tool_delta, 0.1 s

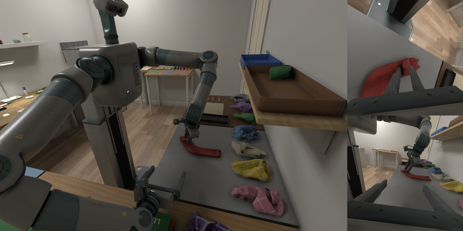R -53 523 500, 27 24 93, 96 1 -28, 125. L 51 586 816, -11 89 44, -24 -46 86, 29. Camera 1377, -2 46 89, 100 5 0

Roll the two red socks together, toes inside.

R500500500 L500495496521501500503
